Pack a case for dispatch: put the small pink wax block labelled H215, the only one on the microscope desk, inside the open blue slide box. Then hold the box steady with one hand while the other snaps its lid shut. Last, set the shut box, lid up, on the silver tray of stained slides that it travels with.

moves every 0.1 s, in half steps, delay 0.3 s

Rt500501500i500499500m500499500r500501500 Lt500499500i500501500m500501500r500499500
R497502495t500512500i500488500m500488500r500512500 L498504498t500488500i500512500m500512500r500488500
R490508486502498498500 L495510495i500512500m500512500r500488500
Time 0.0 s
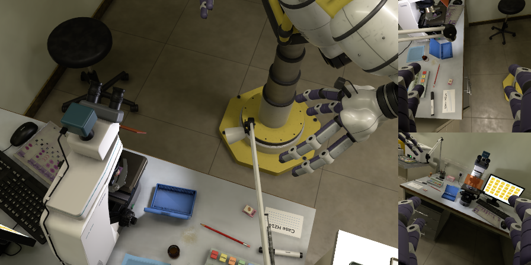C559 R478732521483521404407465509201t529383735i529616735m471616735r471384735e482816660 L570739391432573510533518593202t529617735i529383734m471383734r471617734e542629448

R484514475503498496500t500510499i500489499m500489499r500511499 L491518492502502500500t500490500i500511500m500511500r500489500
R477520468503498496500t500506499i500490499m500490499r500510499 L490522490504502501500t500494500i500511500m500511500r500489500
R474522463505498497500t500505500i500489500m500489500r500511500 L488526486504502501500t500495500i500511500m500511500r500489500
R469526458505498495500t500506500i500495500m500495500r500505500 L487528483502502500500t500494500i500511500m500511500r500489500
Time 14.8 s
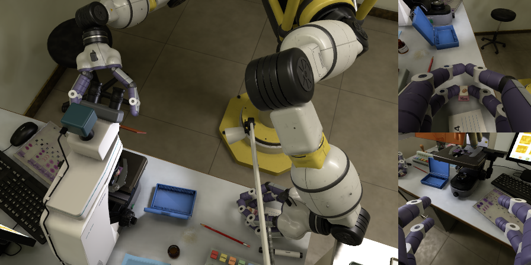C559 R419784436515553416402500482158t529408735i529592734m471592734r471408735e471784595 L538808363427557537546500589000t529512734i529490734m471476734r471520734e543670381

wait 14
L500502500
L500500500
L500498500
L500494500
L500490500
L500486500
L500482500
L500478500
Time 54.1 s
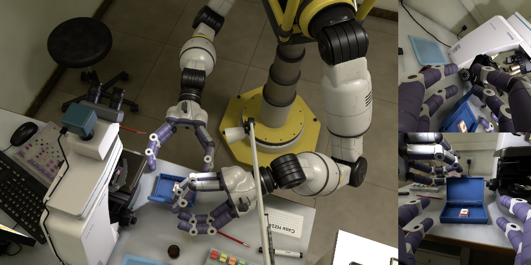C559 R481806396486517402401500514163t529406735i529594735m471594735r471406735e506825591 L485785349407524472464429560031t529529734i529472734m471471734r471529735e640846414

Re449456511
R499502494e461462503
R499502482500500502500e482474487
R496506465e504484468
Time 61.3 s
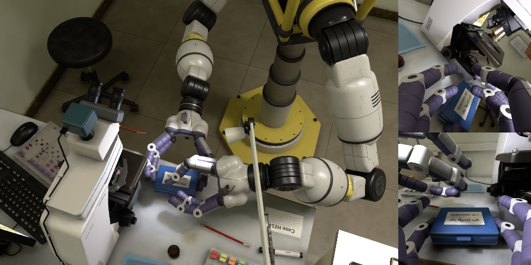C559 R479803386482517403402500518163t529406735i529594735m471580737r471419737e498813583 L483786366407536501478440577031t529529734i529472734m471471734r471529735e647832395

R447510584500502500500e469510584 L533504461505484505500
R431500571500504500500e487516565 L523502474504488503500
R418486552498506500500 L511500484500492500500
R407476534500510500500 L503502494
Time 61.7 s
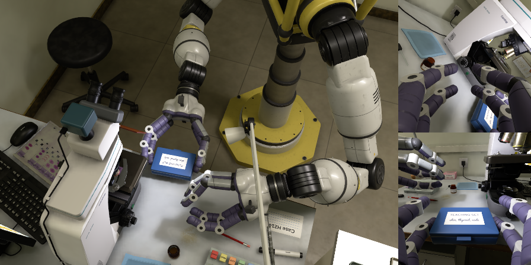C559 R475802404481517403402500519163t529406735i529594735m471580737r471419737e492818599 L495786352405529487470433568031t529529734i529472734m471471734r471529735e652839408

R401468519500512500500 L498500500500498500500
R403464509500512500500
R397468506500512500500
R399476507500512500500
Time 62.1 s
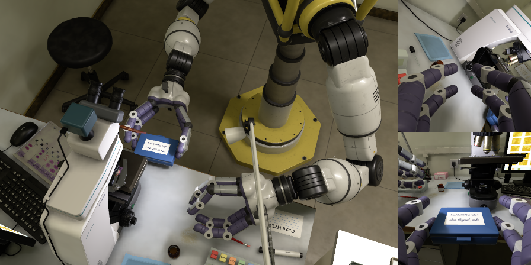C559 R458800416477517404403500523163t529406735i529594735m471580737r471419737e488818609 L498786348406528482467431565031t529529734i529472734m471471734r471529735e653840411

R400486513500512502500
R397496518500512502500
R395506520500512500500
R400514517500512500500
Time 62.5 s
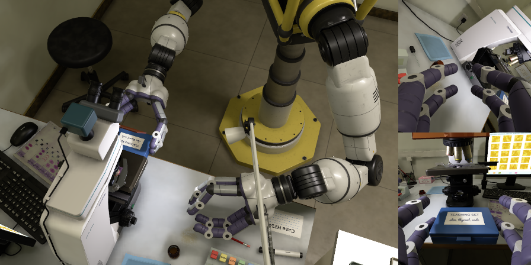C559 R436794417470517406405501530163t529406735i529594735m471580737r471419737e482810608 L498786348406528482467431565031t529529734i529472734m471471734r471529735e653840411

R397516510500512502500
R396518504500512502500
R399510498500512500500
R404506493502514500500
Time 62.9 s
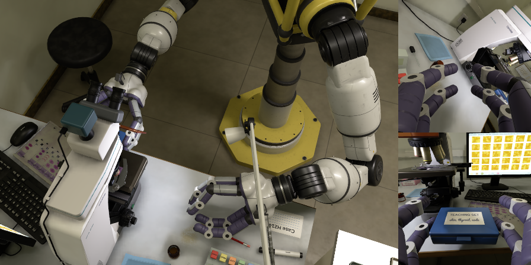C559 R417794420464517408407500536163t529406735i529594735m471580737r471419737e478804608 L498786348406528482467431565031t529529734i529472734m471471734r471529735e653840411

R414504491502512500500
R426510491502512500500
R442514494
R456518494502508500500
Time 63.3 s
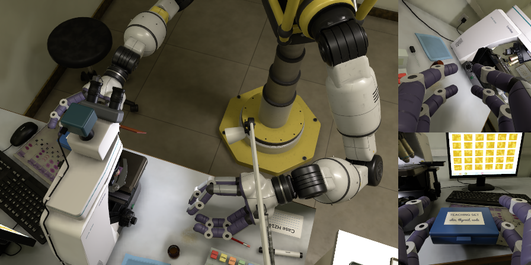C559 R392796420457516411410500544163t529406735i529594735m471580737r471419737e474796603 L498786348406528482467431565031t529529734i529472734m471471734r471529735e653840411

R470518495
R482514497
R490506498
R498502500500502500500
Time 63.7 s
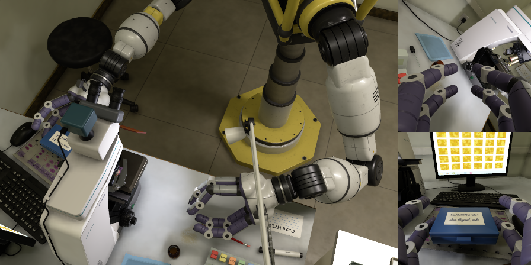C559 R378799419453517414412500548163t529406735i529594735m471580737r471419737e473789596 L498786348406528482467431565031t529529734i529472734m471471734r471529735e653840411

hold
hold
R500500500
R500504498
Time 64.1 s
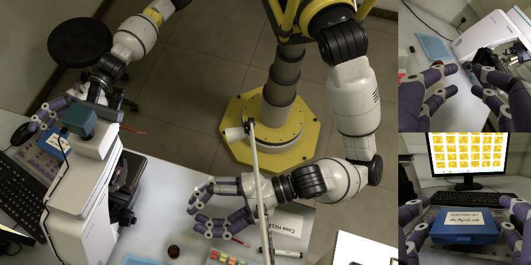C559 R375801419451517414413500549163t529406735i529594735m471580737r471419737e474788594 L498786348406528482467431565031t529529734i529472734m471471734r471529735e653840411

R500510498
R500512500
R500512502
R500510502
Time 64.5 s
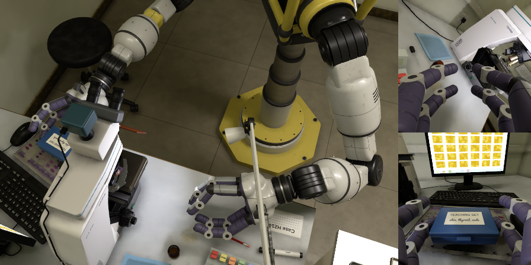C559 R375801419451517414413500550163t529406735i529594735m471580737r471419737e474789593 L498786348406528482467431565031t529529734i529472734m471471734r471529735e653840411

R500510500
R500510500
R500512500
R500512500
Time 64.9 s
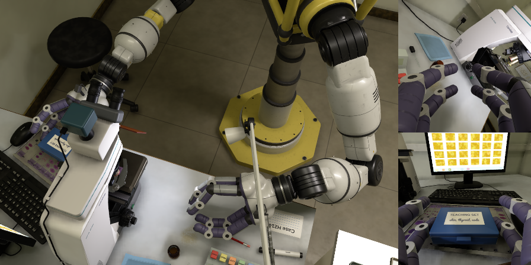C559 R375804419451517414413500550163t529406735i529594735m471580737r471419737e475790593 L498786348406528482467431565031t529529734i529472734m471471734r471529735e653840411

R500498500
hold
hold
hold
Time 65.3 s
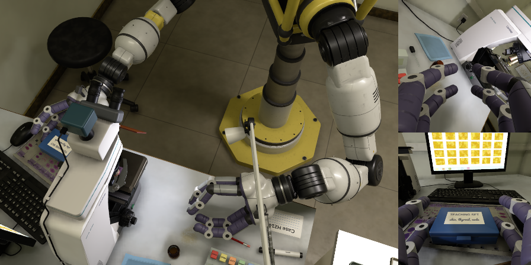C559 R375805418451516414413500550163t529406735i529594735m471580737r471419737e475790593 L498786348406528482467431565031t529529734i529472734m471471734r471529735e653840411

R500500500
hold
Rm500490500r500510501
Rm500497500r500503500
R502500502t500499500i500501500m500501500r500499500
Rt500496500i500504500m500503500r500497500
Rt500494500i500506500m500507500r500494500
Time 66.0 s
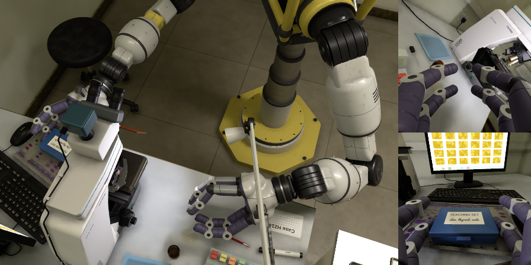C559 R375805419451517414413500550163t529406735i529594735m471580736r471419737e475790593 L498786348406528482467431565031t529529734i529472734m471471734r471529735e653840411

Rt500490500i500511500m500522499r500482499
Rt500493500i500506500m500519499r500483498
R503496507t500497500i500502500m500512498
R509490516r500495498
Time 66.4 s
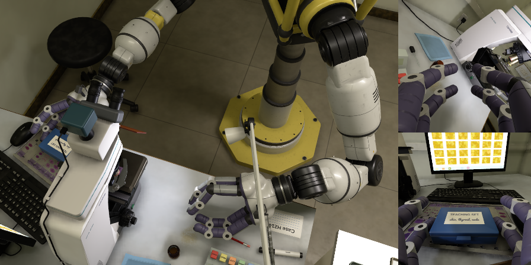C559 R375805419451517414413500550170t529402735i529598735m471583737r471416737e475791593 L498786348406528482467431565031t529529734i529472734m471471734r471529735e653840411

R516482527t500502500m500501499
R524474539
R529468552m500501500
R536462561
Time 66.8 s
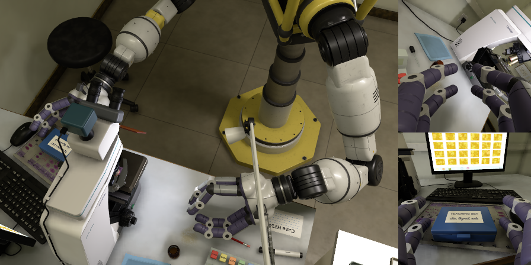C559 R377804421451517415413500550182t529396735i529603735m471602735r471398735e475793595 L498786348406528482467431565031t529529734i529472734m471471734r471529735e653840411

R538458563
R538458563
R533464557
R527472545
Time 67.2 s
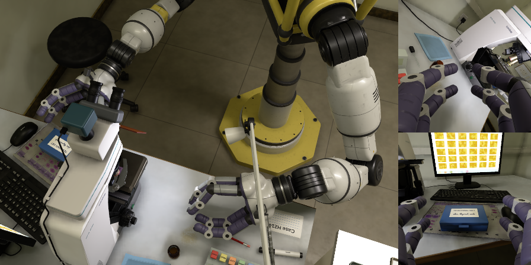C559 R383796433450517415414500551180t529397735i529603735m471603735r471398735e476801607 L498786348406528482467431565031t529529734i529472734m471471734r471529735e653840411

R521480532
R515486521
R506492509
hold
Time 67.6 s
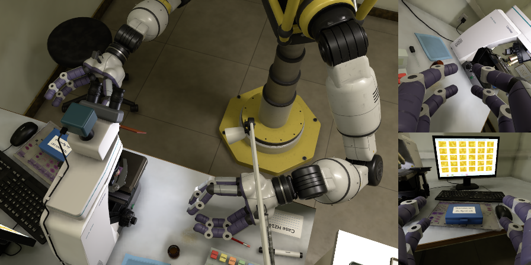C559 R390789445450517415414500550180t529397735i529603735m471603735r471398735e476807620 L498786348406528482467431565031t529529734i529472734m471471734r471529735e653840411

hold
hold
hold
hold
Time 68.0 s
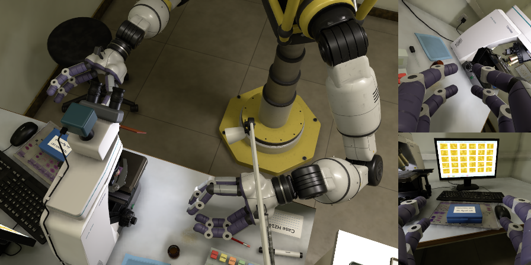C559 R392788447451517415413500550180t529397735i529603735m471603735r471398735e475807623 L498786348406528482467431565031t529529734i529472734m471471734r471529735e653840411

hold
hold
hold
hold
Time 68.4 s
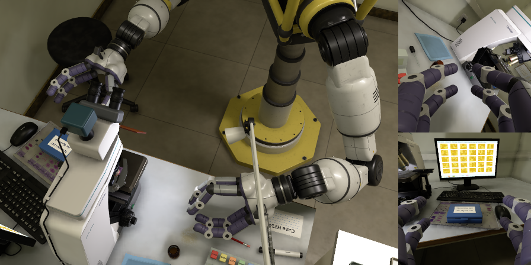C559 R392788447451517414413500550180t529397735i529603735m471603735r471398735e475807623 L498786348406528482467431565031t529529734i529472734m471471734r471529735e653840411

hold
hold
hold
hold
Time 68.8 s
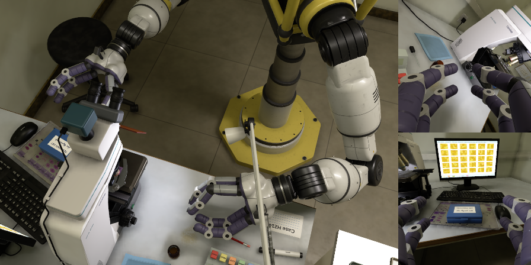C559 R392788447451517414413500550180t529397735i529603735m471603735r471398735e475807623 L498786348406528482467431565031t529529734i529472734m471471734r471529735e653840411

done
